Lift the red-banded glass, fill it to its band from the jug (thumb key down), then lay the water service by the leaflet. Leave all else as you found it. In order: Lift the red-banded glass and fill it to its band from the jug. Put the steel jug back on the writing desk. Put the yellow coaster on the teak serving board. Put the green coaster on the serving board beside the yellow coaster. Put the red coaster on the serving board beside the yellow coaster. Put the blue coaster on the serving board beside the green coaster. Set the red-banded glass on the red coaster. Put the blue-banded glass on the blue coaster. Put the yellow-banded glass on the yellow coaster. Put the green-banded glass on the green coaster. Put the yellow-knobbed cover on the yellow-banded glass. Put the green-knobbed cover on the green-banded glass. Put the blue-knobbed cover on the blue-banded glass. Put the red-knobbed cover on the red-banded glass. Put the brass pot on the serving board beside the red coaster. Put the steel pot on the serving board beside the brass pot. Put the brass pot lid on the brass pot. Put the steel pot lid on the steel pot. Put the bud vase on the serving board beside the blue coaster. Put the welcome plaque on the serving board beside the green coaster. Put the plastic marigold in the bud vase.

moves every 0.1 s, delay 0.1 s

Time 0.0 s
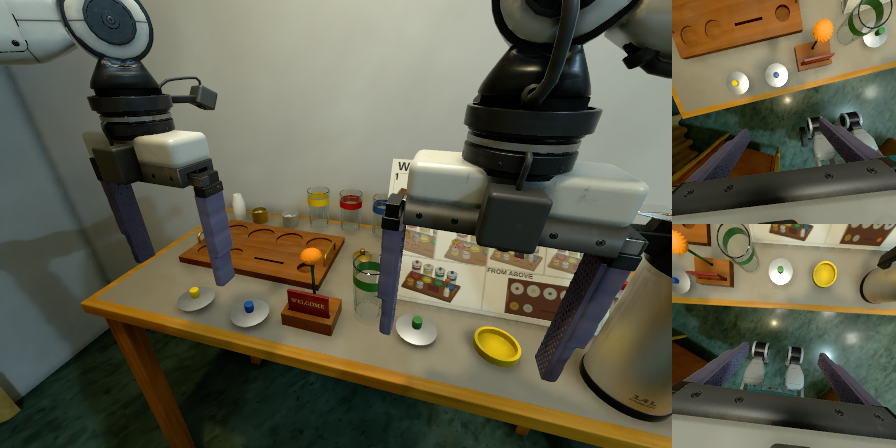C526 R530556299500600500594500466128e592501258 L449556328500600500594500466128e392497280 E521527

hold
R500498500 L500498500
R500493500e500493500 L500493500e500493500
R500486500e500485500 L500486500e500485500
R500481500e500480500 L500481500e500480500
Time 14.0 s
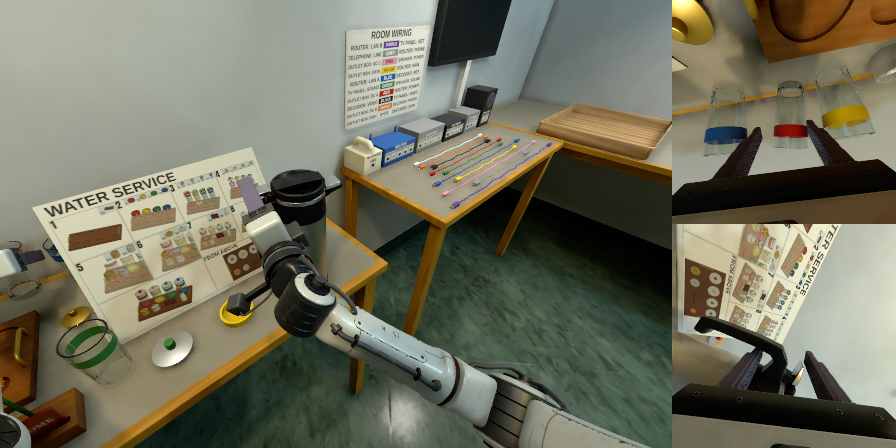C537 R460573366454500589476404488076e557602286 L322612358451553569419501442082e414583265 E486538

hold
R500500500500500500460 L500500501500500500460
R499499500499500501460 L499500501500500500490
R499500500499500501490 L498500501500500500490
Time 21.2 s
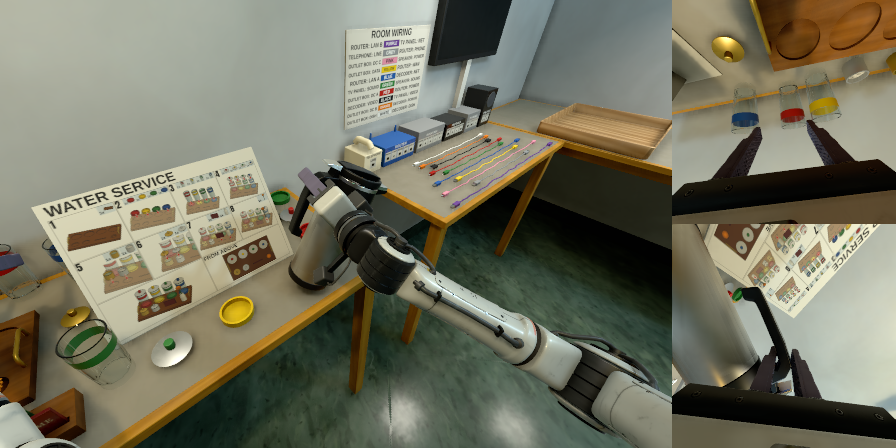C537 R483569376453500588449418473025e581594292 L333599341451553569418500442083e427593262 E486538

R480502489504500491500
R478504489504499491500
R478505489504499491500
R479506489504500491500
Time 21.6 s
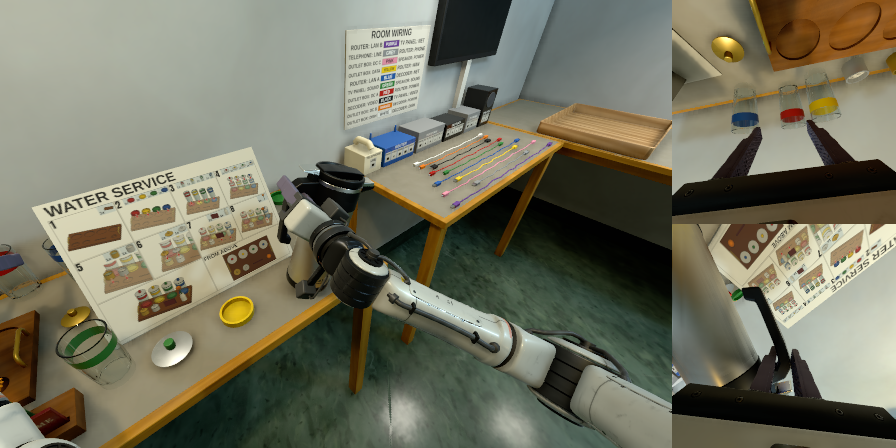C537 R474571372453501588438428468025e574594294 L333599341451553569418500442083e427593262 E486538

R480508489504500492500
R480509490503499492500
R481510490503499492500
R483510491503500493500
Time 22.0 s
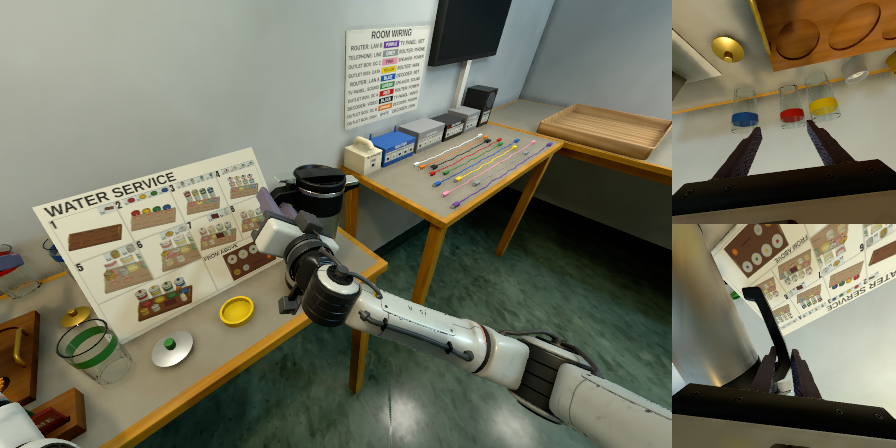C537 R465574367453501588429440463025e568594294 L333599341451553569418500442083e427593262 E486538

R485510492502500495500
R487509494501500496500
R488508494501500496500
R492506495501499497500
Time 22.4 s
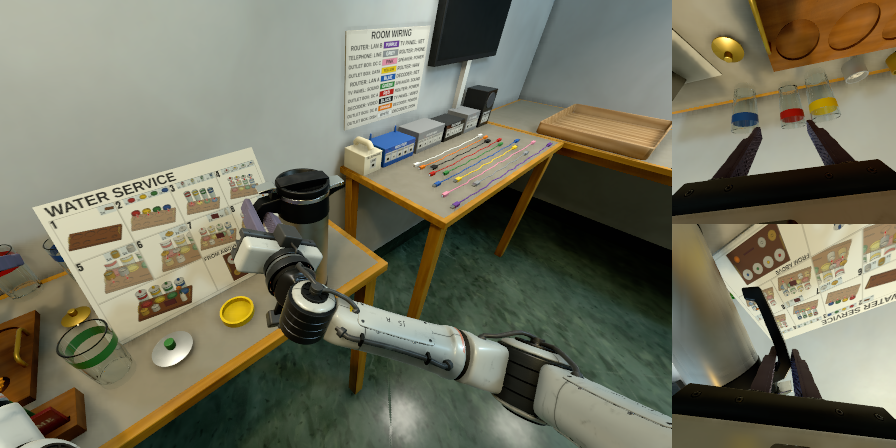C537 R458578364453501588423451459025e562595294 L333599342451553569418500442083e427593262 E486538

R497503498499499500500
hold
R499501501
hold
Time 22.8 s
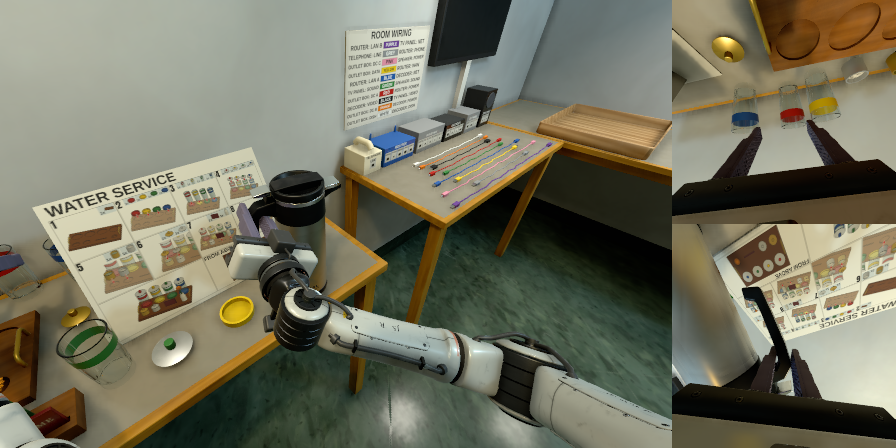C537 R458578364453501588423451459025e562595294 L333599342451553569418500442083e427593262 E486538

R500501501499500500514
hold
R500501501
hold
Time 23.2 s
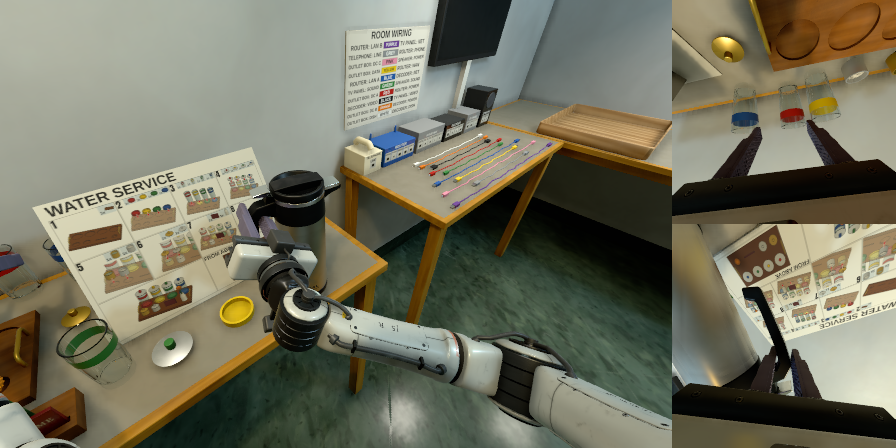C537 R458578363453501588423451459037e562595294 L333599342451553569418500442083e427593262 E486538

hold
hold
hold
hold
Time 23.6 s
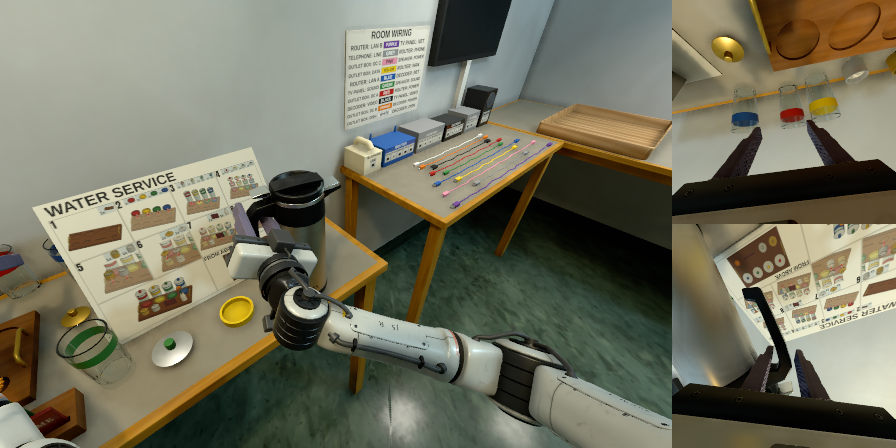C537 R458578364453501588423451460039e562595294 L333599341451553569418500442083e427593262 E486538

R506500488 L496493501498503499500
R513500474 L492487502495506498500
R517499466499500501500 L488482501492508497500
R518499466499500503507 L486482502491510496500
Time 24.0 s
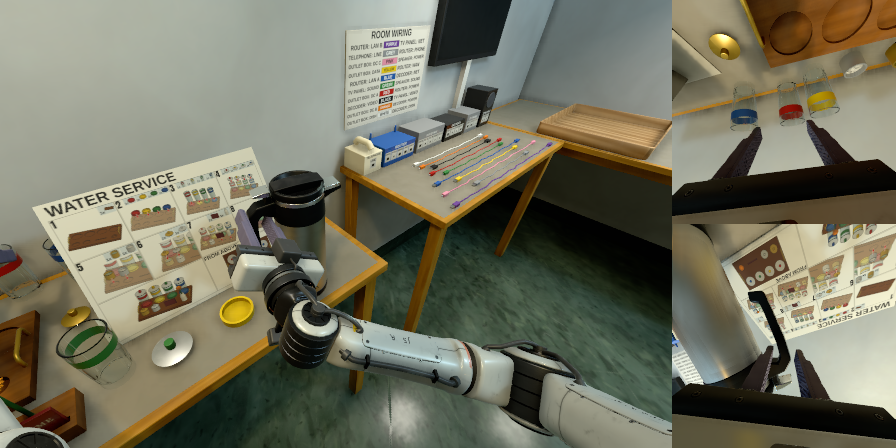C537 R463578354453502588423450460039e567598291 L330594342458559569414498449083e418587264 E486538

R513498477496501508500 L484484502490511495500
R507497489494501513514 L484488501490511495497
R503496496493501516500 L484491501490511495500
R503496498492501517520 L485495501491510496500
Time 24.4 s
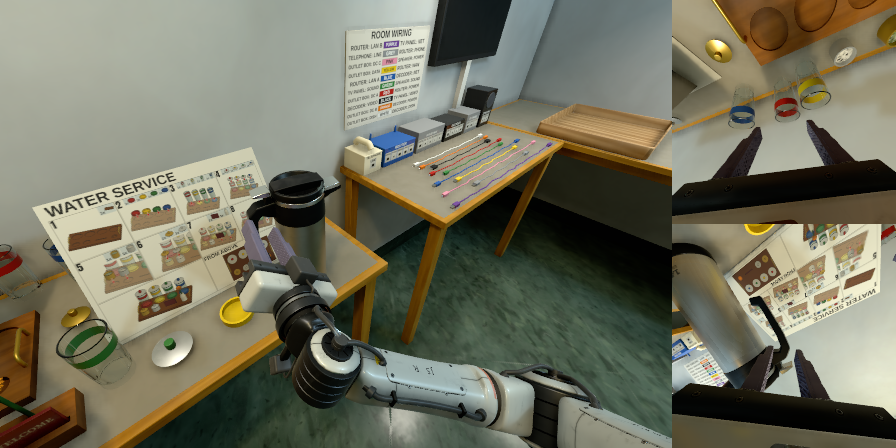C537 R467577348453501588433434465053e569602285 L323588343475572564407499464083e401569266 E486538

R503495498492501517500 L488497500493508497500
R503496498492501516507 L492500500495506498500
R503496498492501516500
R503496498493500517506
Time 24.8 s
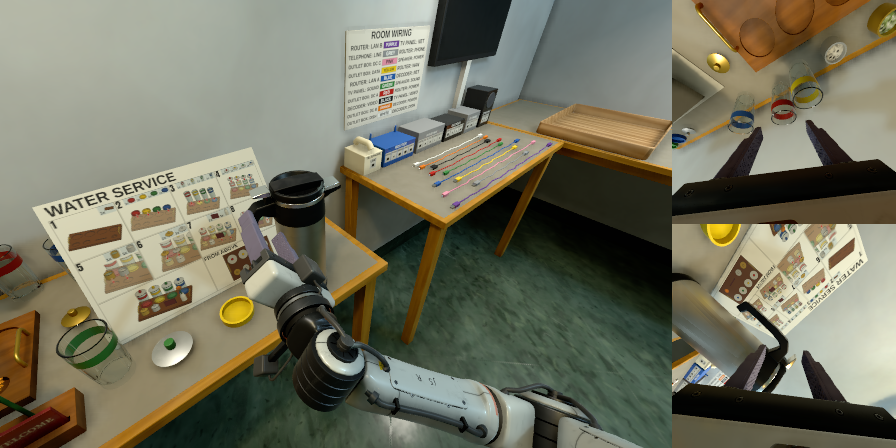C537 R468575347454501589452416476066e567606280 L319588343483578560404500473080e392556264 E486538

R503496498493501516500 L500500500500500500500
R503496498493501515504e496505492 L500500500
R502497498494501513500
R502498499495500509500
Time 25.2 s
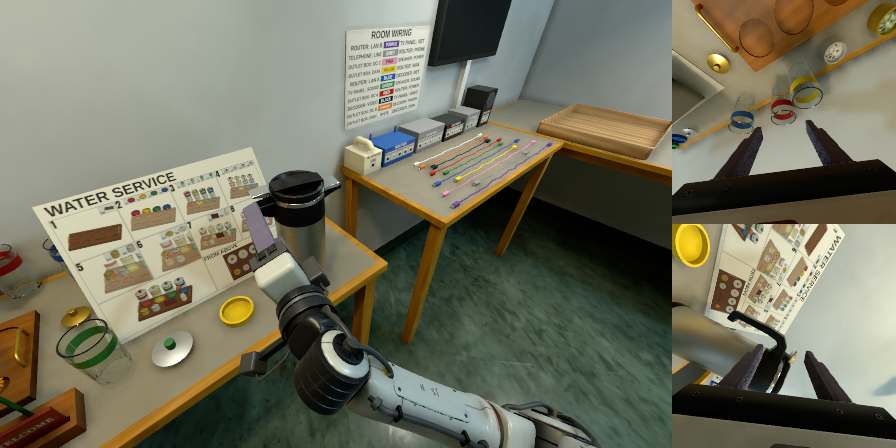C537 R469573346455500589472405486076e566608276 L319588343483578560404500473080e392556264 E486538

R501498500498500505500
hold
R500501500500500500500
hold
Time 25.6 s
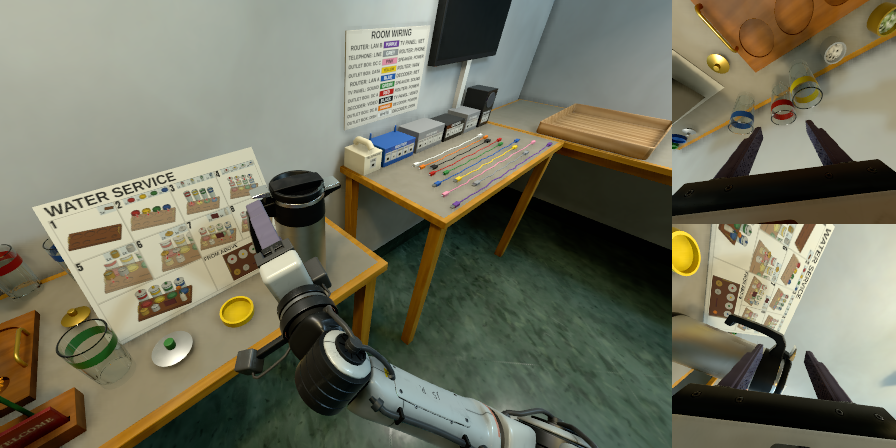C537 R470573346455500589477403488076e566608275 L319588343483578560404500473080e392556264 E486538

R500500500
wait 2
L501500501
hold
L500500500
hold
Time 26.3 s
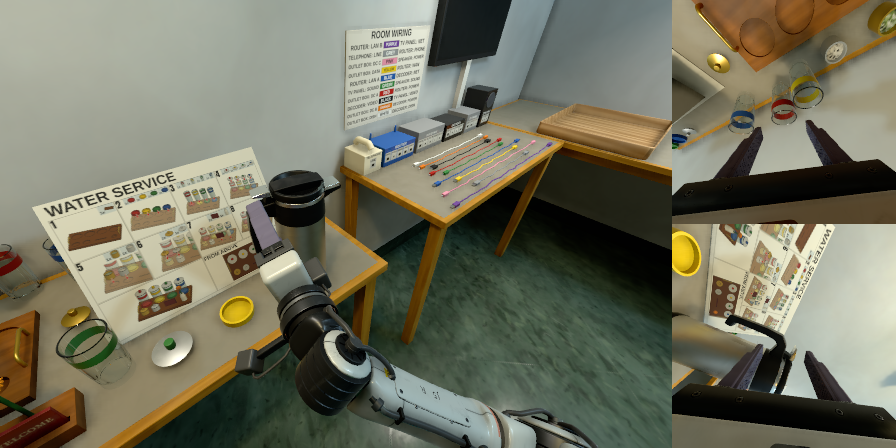C537 R470573346455500589477403488076e566608275 L319588343483578560404500473080e392556264 E486538

hold
R499500499 L499500497 B501500499
R498500496 L498500493500499500500 B502500496
R497500494500499500500 L497500490 B504500493
R497500492 L497500487500499500500 B507500489
R496500490500498500500 L496501482 B510500486
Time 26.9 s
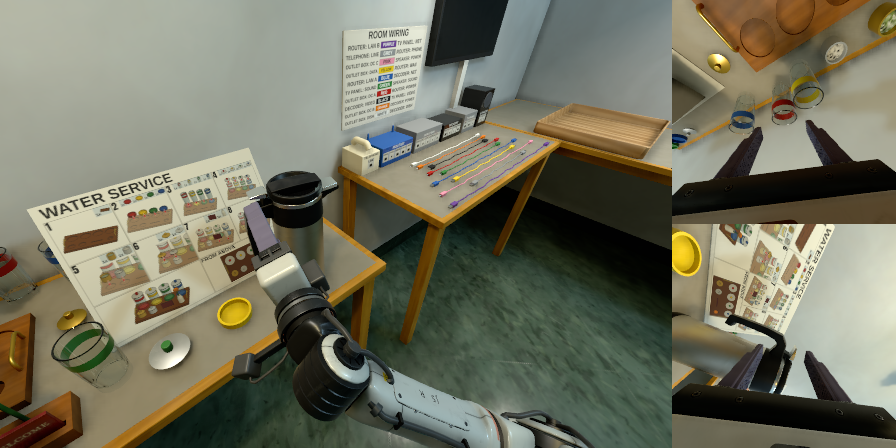C537 R469573344454500589477403488076e565609275 L319588340482578561404500472080e393559264 E486538

R493500488 L494501478500498500500 B511500483
R491501485500498500500 L491500473500497500500 B512500481
R490500483500497500500 L490500468500497500500 B513500480
R489500483500496500500 L489500465500497500500 B513499479
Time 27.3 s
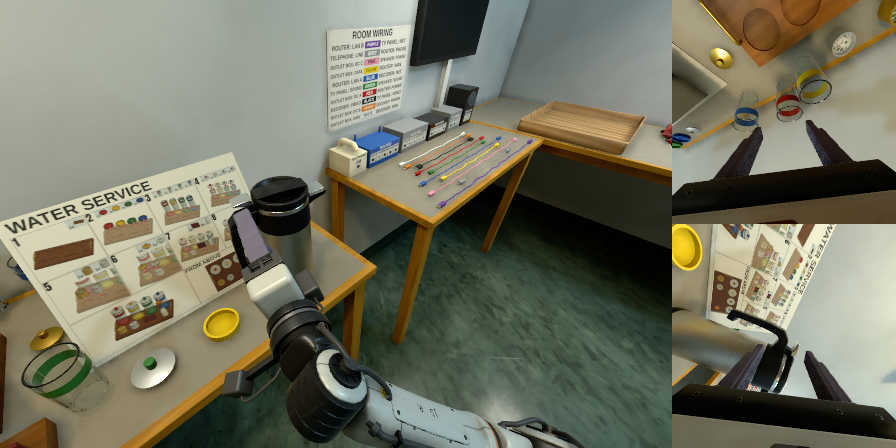C537 R465573337451500587477403487076e563610272 L315588327480577560405500468080e393566260 E486538

R487500483500496500500 L489500464499497500500 B513499479
R487500483500496500500 L489500464499496500500 B512500481
R486500483500496500500 L488501465500496499500 B511500483
R486500485500496500500 L489501466500497499500 B509500485
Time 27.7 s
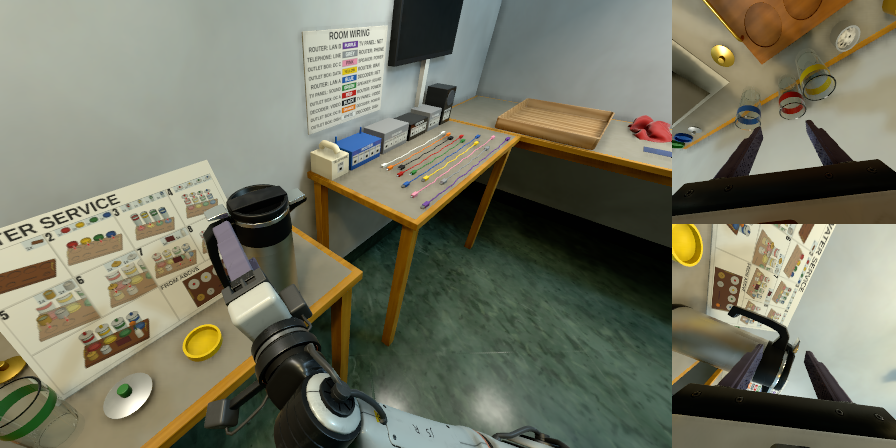C537 R460573330446500584478403486076e561611270 L311588312476578559407499463080e391571256 E486538

R489500488500497500500 L491499471500497500500 B507500488
R491500491500498500500 L493500476499497500500 B505500491
R492500493500498500500 L493500481499497500500 B503500495
R493500495500498500500 L494500486
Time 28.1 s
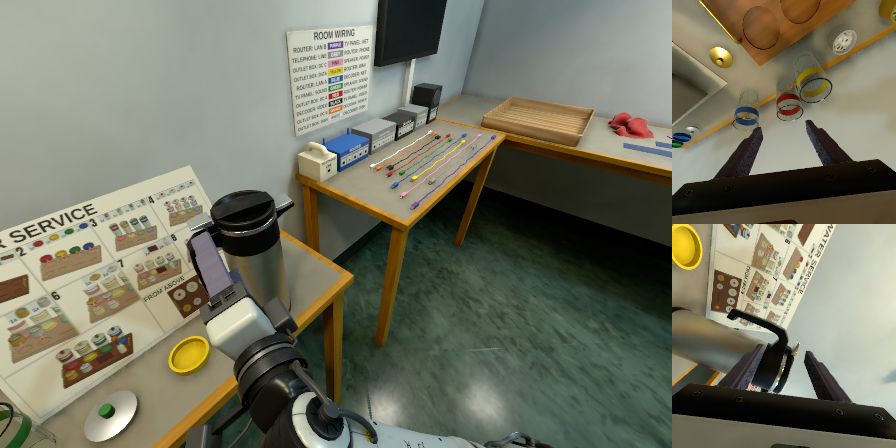C537 R455573325443500582479403485076e559611269 L307588300474578557409500459080e389573252 E486538

R494500497500498500500 L496500490500499500500
R496500498 L497500493
R498500499 L498500496500499500500e497501495
hold
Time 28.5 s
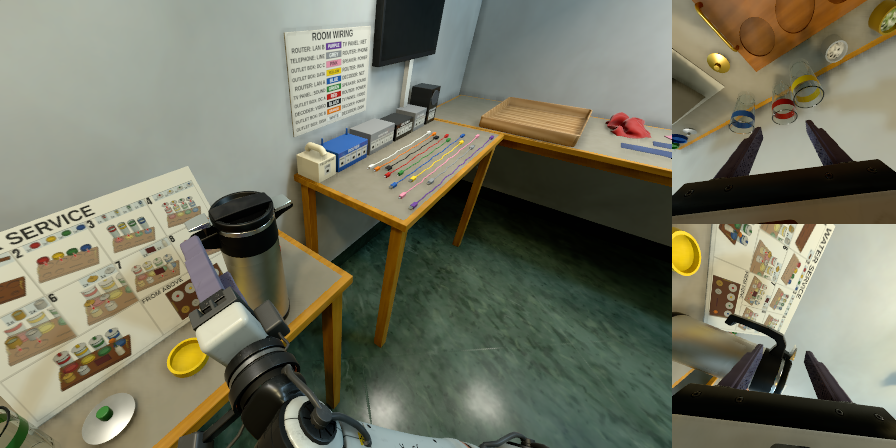C537 R453573324441500581479403485076e558611269 L306588296473578557409500458080e388573249 E486538

hold
hold
R495500508500499500500 L498508506500501500500
R490500516501498500500 L496515512500502500500
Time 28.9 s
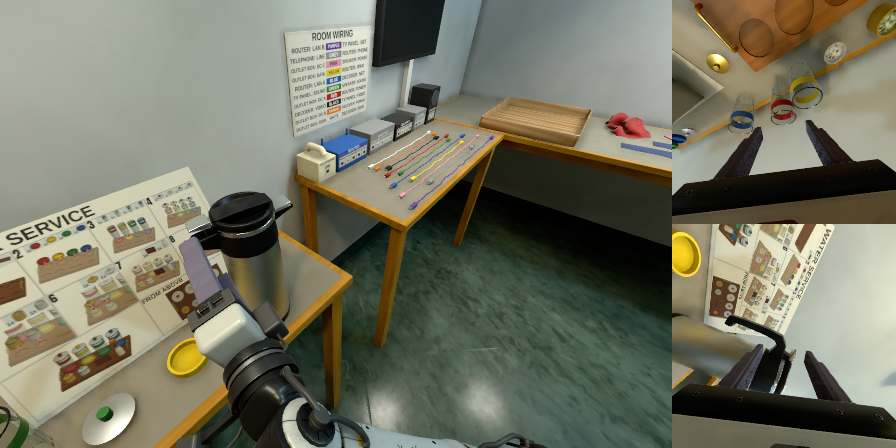C537 R452573325441500580479403485076e557611270 L305589297473578557409500458080e388574249 E486538

R487501521 L494520515
R486501521500499500500 L494520515
R484499521 L494520515
R484499520 L493521516
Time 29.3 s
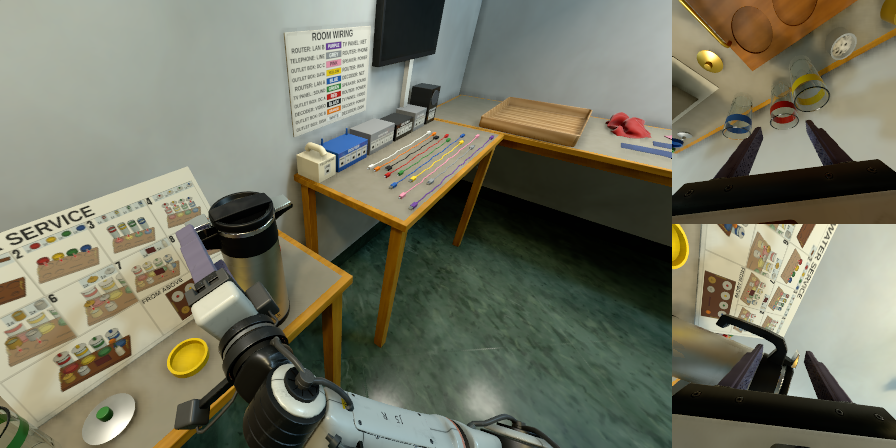C537 R446573334439499579479404484076e553608276 L302598304474578557409500459080e388573250 E486538

R486500519 L493521516
R489500515 L494520515
R494500508 L494518513
R498500503 L495515511
